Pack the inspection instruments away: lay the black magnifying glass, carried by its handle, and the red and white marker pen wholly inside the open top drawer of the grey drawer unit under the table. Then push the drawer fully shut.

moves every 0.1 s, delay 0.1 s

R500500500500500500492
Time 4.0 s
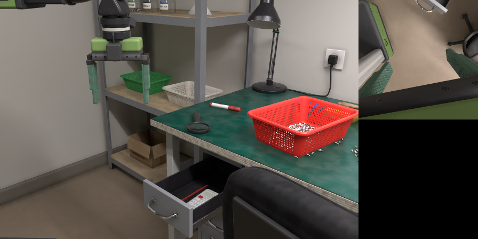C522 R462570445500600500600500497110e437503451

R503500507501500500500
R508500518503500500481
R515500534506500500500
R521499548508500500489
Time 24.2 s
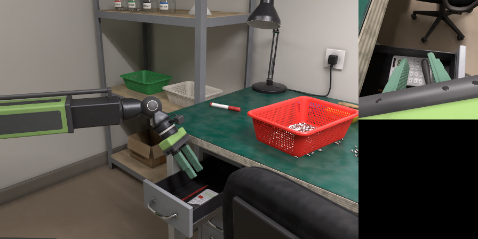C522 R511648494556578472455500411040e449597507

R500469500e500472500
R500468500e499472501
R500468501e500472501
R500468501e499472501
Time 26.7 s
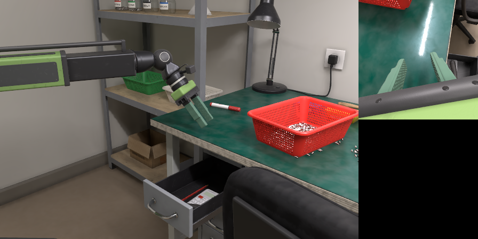C522 R522615524558578477460503408050e460563531

R523500568502496499500
R523500568502496499500
R524500567502496499503
R523500567502496499500
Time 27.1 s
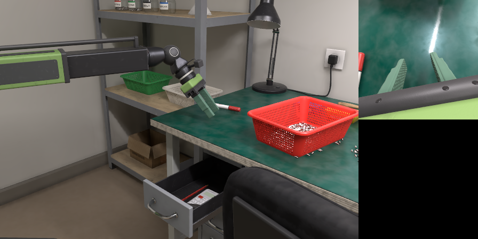C522 R530615547560578481464505407050e468563549

R523499566502496500500
R521499562502497500500
R519499556502497500500
R515500544502497499500
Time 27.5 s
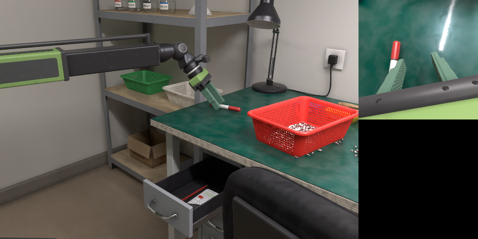C522 R538615570561578485468506406053e476562568

R511500534
R507500520
hold
R501499503
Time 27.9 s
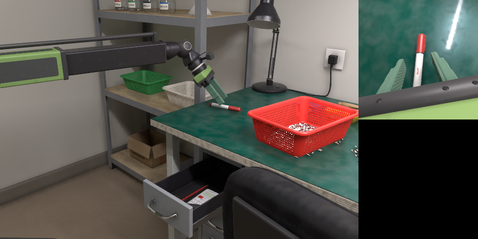C522 R543615583561578487470508405053e480563579

hold
hold
hold
R500504500501500503496
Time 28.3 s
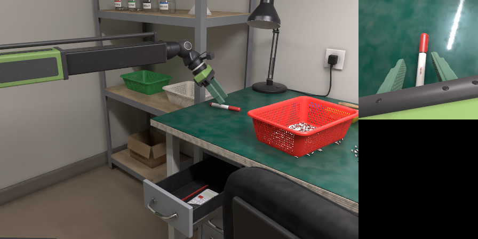C522 R543615584562578487470508405053e480563579

R500507501502500505491
R500511501503499508500
R500513501503499509497
R499513500503499510500
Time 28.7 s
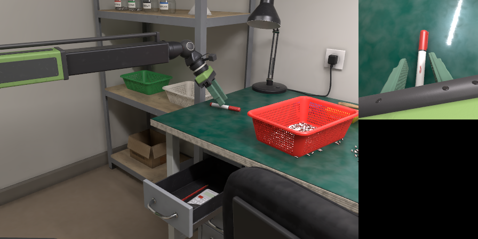C522 R543617584557581490470509405041e483563578

R498510499503500508500
R498506499502500505500
R499503500
hold
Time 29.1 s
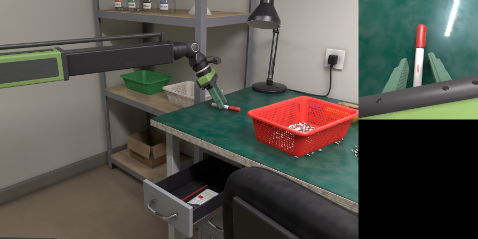C522 R542620584550586492470509405041e487563577

hold
hold
R499501501500497501500
R499502502501494502500
R498502503501492502500
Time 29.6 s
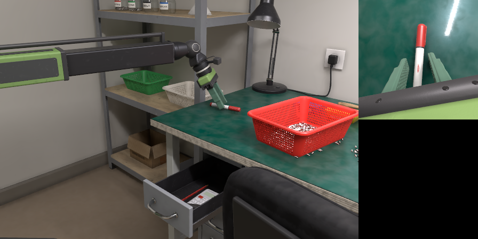C522 R542621584549587493470509405041e488563576

R498502503501493502488
R498502502500495502500
R498501501
R498501501500499501500
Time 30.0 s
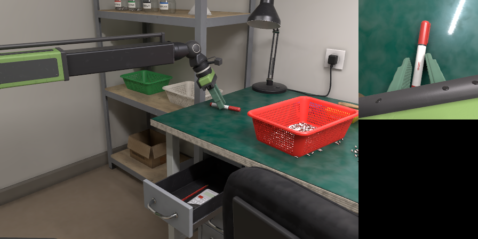C522 R542621585548588497478509403029e488563574

hold
R500500500
R500500500500500500471
hold
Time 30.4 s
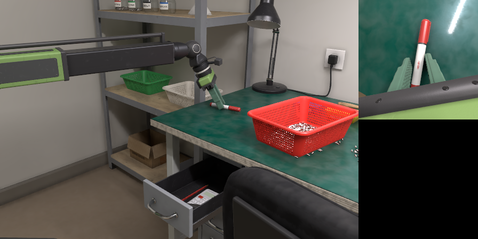C522 R541622585547588498479509403029e488563574

hold
hold
hold
hold
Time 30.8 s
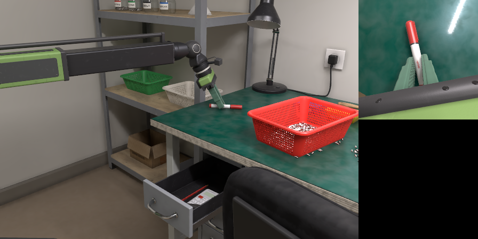C522 R541622585547588498479509403015e488563574

R501498500
R501491500e501491499
R501482500e500482499
R500474500e499476500
R500472500e500473500
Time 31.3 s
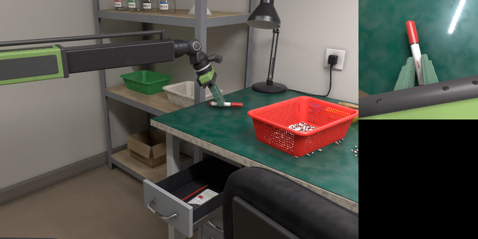C522 R541618585547588498479509403015e488560574

R500476500e500476500
R500485500e500484500
Re500493500
hold
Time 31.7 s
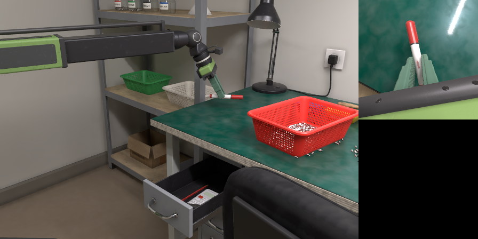C522 R541611585547588498479509403015e488552574

hold
R494500493500496500500
R488500484500491500500
R481500473499484501500
R477500465499480501500
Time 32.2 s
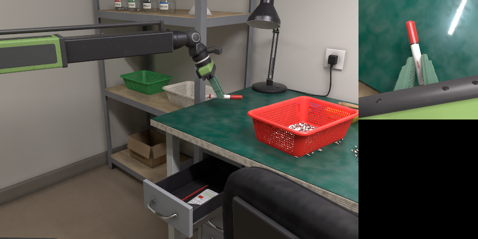C522 R540611583547588500483509402015e486552571

R475500462499478501500
R473500459499477500500
R473500459498477500500
R473500459498477500500
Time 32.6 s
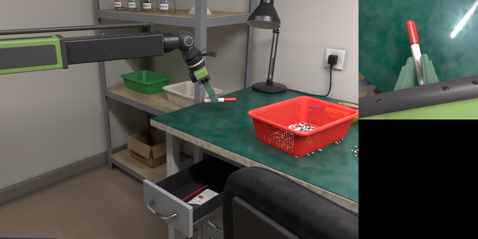C522 R532611570546588510508508401015e478551553

R473500459498477500500
R472500459499477500500
R472501458499477500500
R472501458499476500500
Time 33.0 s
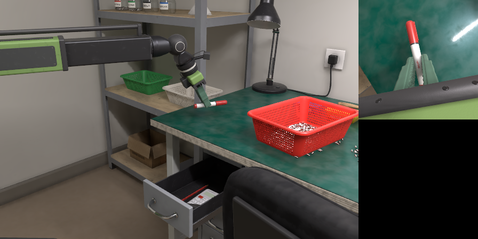C522 R522610556542588521535506407015e471551534

R472501459498476500500
R472501459498476500500
R472500459498477500500
R472500458499477499500
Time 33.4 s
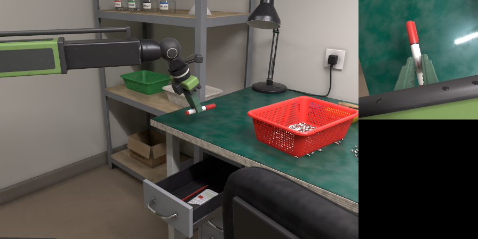C522 R512611542535589530560504420015e465551515

R472500458499477499500
R472501458499476499500
R472501458499476499500
R472501458499477499500
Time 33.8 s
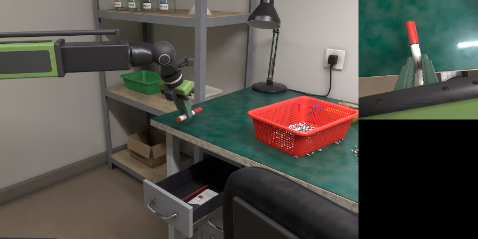C522 R503611527527589538580502440015e460551498

R473500461499479500500
R476500465499481500500
R481501472499484500500
R486501479500488500500
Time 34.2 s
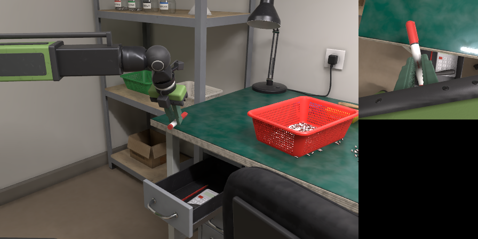C522 R493611513517589543593501462015e457551483

R491501487500493500500
R496500494
hold
hold
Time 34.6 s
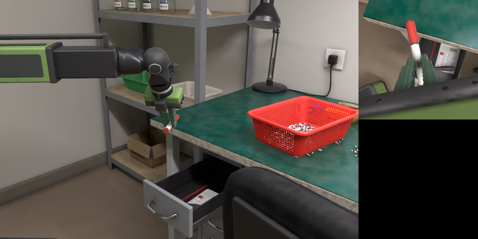C522 R489611508513589545596500472015e456551478

hold
R500501500
R500504500
R500509500e500509501
R500515501e500515501
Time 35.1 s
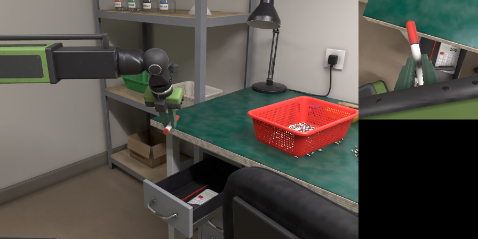C522 R489612508512589545596500472015e456552478

R500521501e500521501
R500526500e501525502
R500531500e501527503
R500534500e502528504
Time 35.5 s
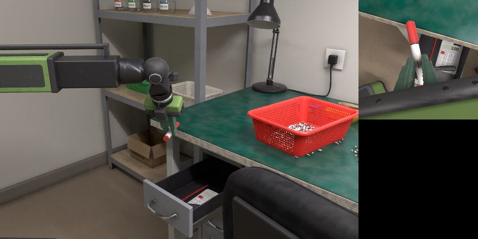C522 R489619508512589545596500472015e456558478

R500534500e501528504
R500534500e501528503
R501534500e501528503
R501535500e501528504
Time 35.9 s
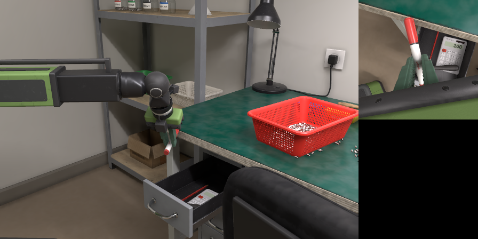C522 R489629508512589544596500473015e456568478

R501534500e501528502
R500533500e501528502
R500533501502500499500e500528502
R500532500e500528501
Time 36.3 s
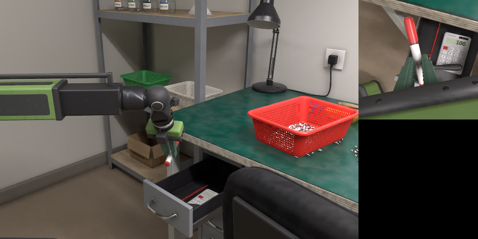C522 R489640508512590543596500472015e457578479

R500532500e500528501
R500532500e500528500
R500533500e500528501
R500532500e500528501
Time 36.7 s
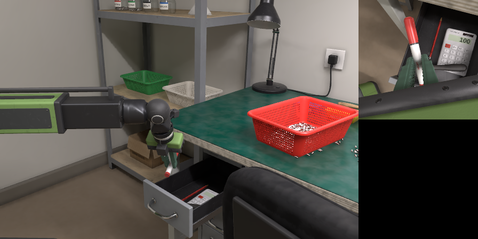C522 R489649508512590543596500473015e456588479

R500533500e500528501
R500532500e500528501
R500533500e500528501
R500532500e500528500
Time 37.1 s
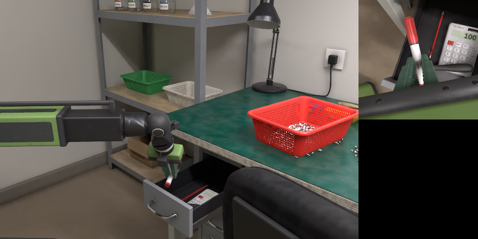C522 R490659508512590543596500473015e456598479

R500532500e500528501
R500531500e500528500
R500528500e499528498
R500522500e499525497
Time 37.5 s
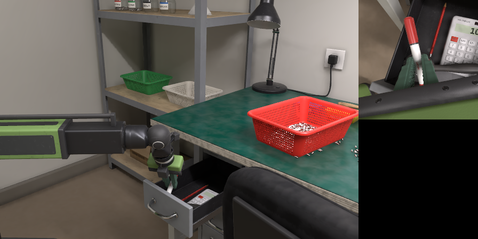C522 R489669508512589543596500473015e456608479

R500516500e499517498
hold
hold
hold
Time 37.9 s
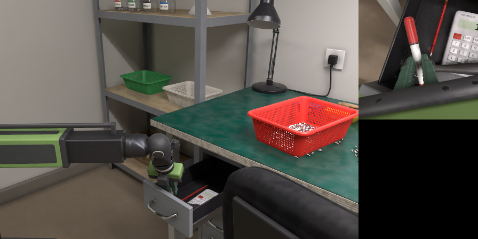C522 R490675508513589545596500473015e456615478

R505500507500504500500
R511500514500509500500
R519500524500516500500
R525499530500520500500
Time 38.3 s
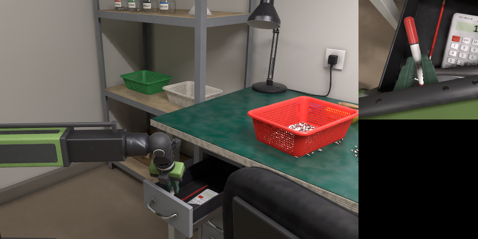C522 R492675511515589544594500467015e456615480

R528499535501523499500
R529499536501523499500
R527499533501522499500
R524499529500520499500
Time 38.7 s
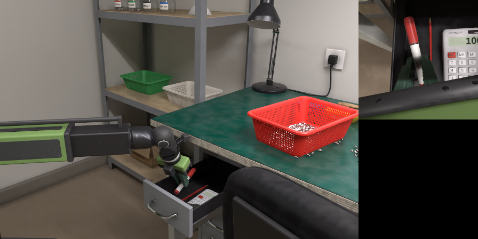C522 R501675522526589538582500443015e459615492

R519499523500516499500
R514499518500512499500
R508499511500507500500
R504499505
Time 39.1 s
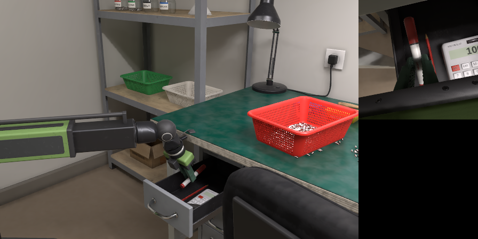C522 R508675530533588533570500429015e461615503

R501499502501501500500
hold
hold
hold
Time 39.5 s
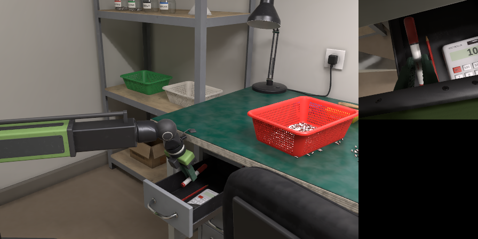C522 R508674531534588533569500428015e461615504

R500502500
R500509500e500509501
R500518500e500517501
R500524500e500524501
R500525500e500525501
